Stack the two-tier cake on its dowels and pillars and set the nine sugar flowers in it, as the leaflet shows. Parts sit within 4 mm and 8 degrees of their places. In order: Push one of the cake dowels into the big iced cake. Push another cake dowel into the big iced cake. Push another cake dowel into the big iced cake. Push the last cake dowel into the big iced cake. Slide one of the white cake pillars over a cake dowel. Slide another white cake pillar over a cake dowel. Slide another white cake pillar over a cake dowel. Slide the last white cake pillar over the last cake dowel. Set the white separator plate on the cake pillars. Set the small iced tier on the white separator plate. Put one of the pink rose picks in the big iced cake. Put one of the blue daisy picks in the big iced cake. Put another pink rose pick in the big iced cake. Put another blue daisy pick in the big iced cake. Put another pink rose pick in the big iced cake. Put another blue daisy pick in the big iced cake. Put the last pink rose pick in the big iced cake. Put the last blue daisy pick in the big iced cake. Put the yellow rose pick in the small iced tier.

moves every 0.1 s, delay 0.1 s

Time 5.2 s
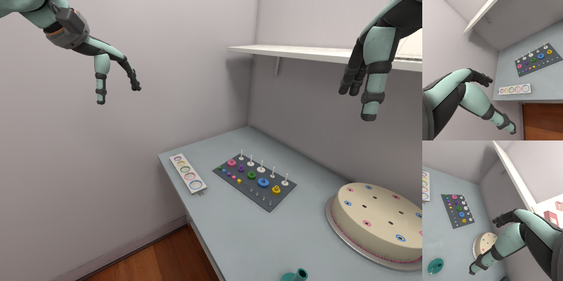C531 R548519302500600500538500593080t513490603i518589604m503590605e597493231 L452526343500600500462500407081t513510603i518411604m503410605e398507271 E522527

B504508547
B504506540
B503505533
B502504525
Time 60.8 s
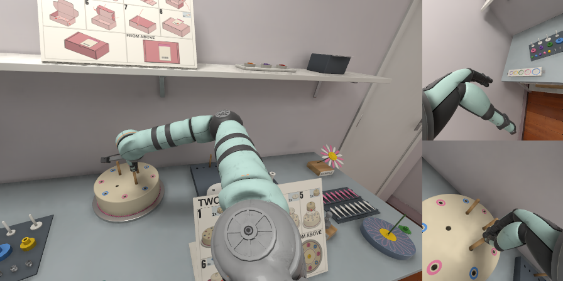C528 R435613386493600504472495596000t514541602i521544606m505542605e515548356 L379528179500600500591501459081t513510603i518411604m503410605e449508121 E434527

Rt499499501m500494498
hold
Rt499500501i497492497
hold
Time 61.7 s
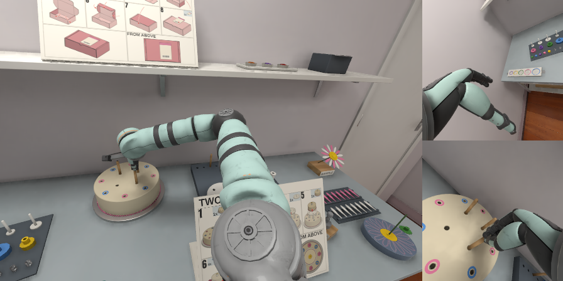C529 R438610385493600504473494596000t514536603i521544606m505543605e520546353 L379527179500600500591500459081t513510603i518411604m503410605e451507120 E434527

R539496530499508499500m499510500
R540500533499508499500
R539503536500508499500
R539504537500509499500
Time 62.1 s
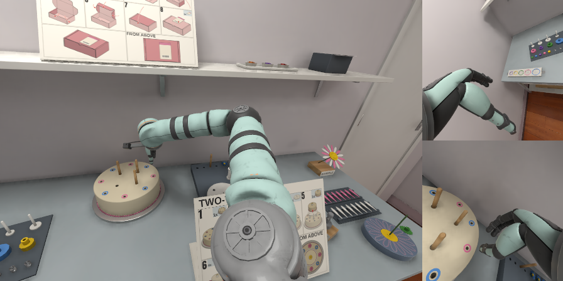C529 R452608398494600504483495598026t513520604i521558606m505559605e528544353 L380527178500600500591500459081t513510603i518411604m503410605e450508120 E434527

R540503536499509499500
R541502533499508499500
R544502530500508499500
R546502528500508499500
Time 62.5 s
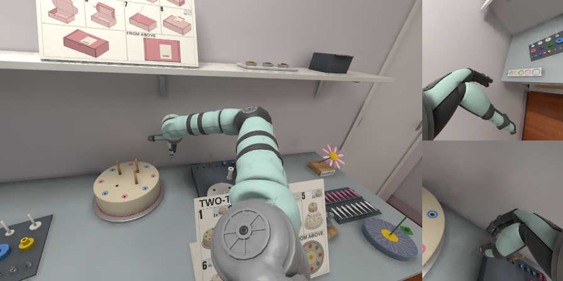C529 R470610414496600503496497600027t513519604i521559606m505559605e534543352 L379527178500600500591500459081t513510603i518411604m503410605e450508119 E434527

R546501527499508499500
R546502525499509499500
R546503525500509499500
R546503525499508499500
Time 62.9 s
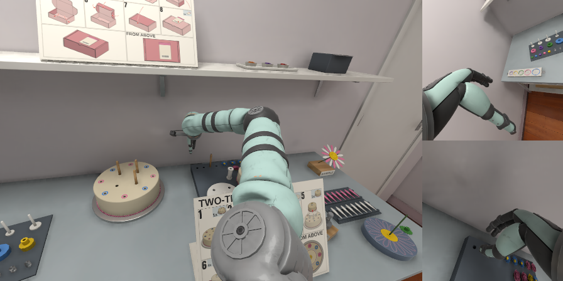C529 R491611427497600501509499600027t513519604i521559606m505559605e538543351 L379527178500600500591500459081t513510603i518411604m503410605e450508119 E434527

R543503522499507499500
R538504519500507499500e496506502
R525511512500505499500e492508503
R511515505500503499500
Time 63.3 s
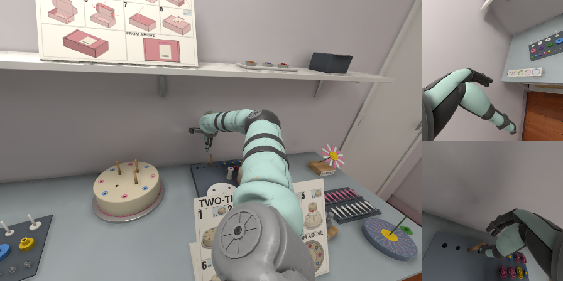C529 R510614437499600500520500598027t513519604i521559606m505559605e539545351 L379527178500600500591500459081t513510603i518411604m503410605e450508119 E434527

R504510501
hold
R501499498
hold
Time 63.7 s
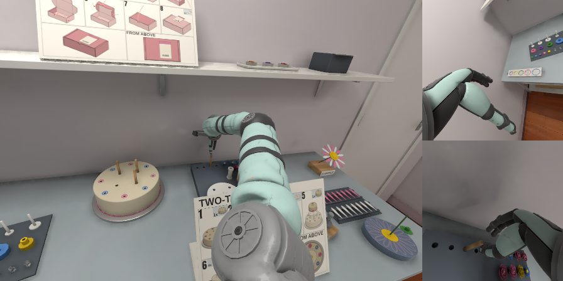C529 R513619438500600500523500597027t513519604i521559606m505559605e537547352 L379527178500600500591500459081t513510603i518411604m503410605e450508119 E434527

hold
R500498499
R500502499
R500509498
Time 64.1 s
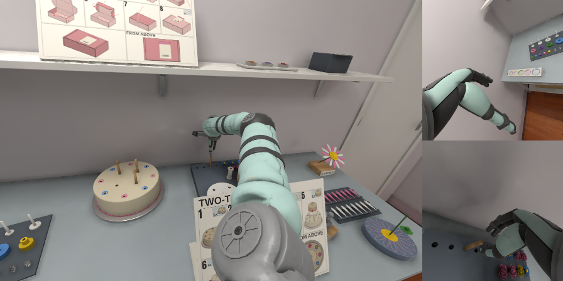C529 R513619438500600500523500597027t513519604i521559606m505559605e537548352 L379527178500600500591500459081t513510603i518411604m503410605e450508119 E434527

R500515498
R500519498
R501520498
R500519499
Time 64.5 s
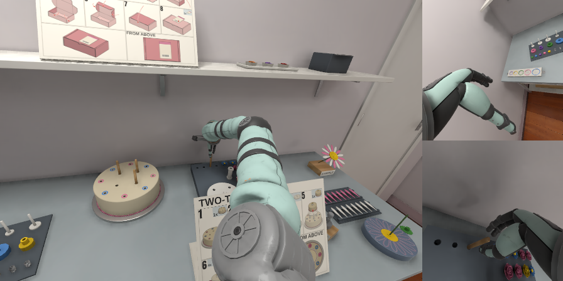C529 R513625438500600500523500597027t513519604i521559606m505559605e535551353 L379527178500600500591500459081t513510603i518411604m503410605e450508119 E434527

R500514499
R501508499
R501504499
hold
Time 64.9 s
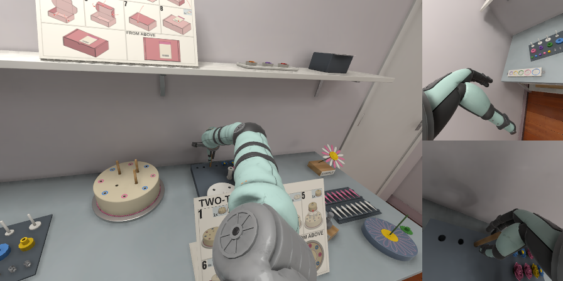C529 R513633438500600500523500597027t513519604i521559606m505559605e533556353 L379527178500600500591500459081t513510603i518411604m503410605e450508119 E434527

hold
hold
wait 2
R500498498
hold
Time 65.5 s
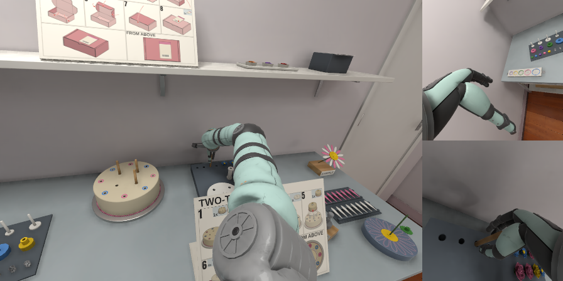C529 R513633438500600500523500597027t513519604i521559606m505559605e533556353 L379527178500600500591500459081t513510603i518411604m503410605e450508119 E434527

hold
R500497499t500502500i499495499m500497500
Rt500505500i499493499m500495500
hold
Rt500504500i500495500m500495500
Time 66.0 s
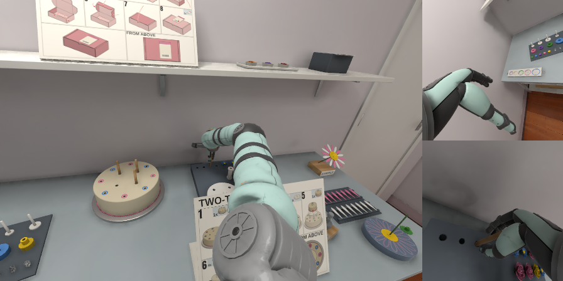C529 R512633438500600500523500597020t513522604i520554605m505556605e533556353 L379527178500600500591500459081t513510603i518411604m503410605e450508119 E434527

Rt500503500i500496500m500495500
Rt500503500i500496500m500495500
Rt500503500i500495500m500495500
Rt500504500i500496500m500495500
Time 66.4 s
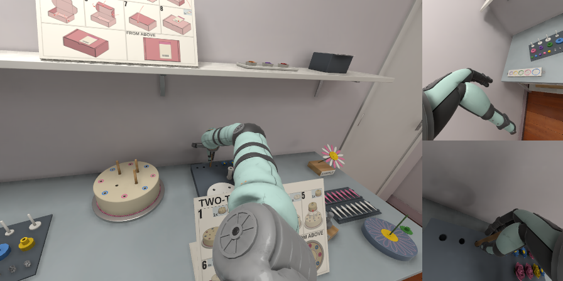C529 R512633438500600500523500597012t513525604i520550605m505551605e533556353 L379527178500600500591500459081t513510603i518411604m503410605e450508119 E434527

Rt500504500i500495500m500495500
Rt500504500i500495500m500495500
Rt500501500
Rt500504499i499499499m500498499
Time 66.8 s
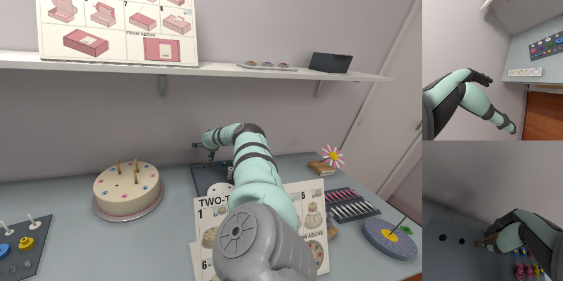C529 R512633438500600500523500597004t513528605i520545606m505546606e533556353 L379527178500600500591500459081t513510603i518411604m503410605e450508119 E434527

R501496499t500506498m500498498
R501485499t500508498i499499499m500496498
R500471498i500497499
R500464498i500496499
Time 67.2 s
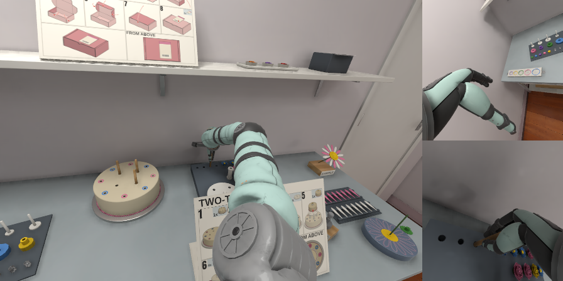C529 R513631438500600500523500597003t513530604i520545605m505546605e534554353 L379527178500600500591500459081t513510603i518411604m503410605e450508119 E434527

R500461498500499500500
R500456498500498500500
R499451498500497500500
R492450495500496500500
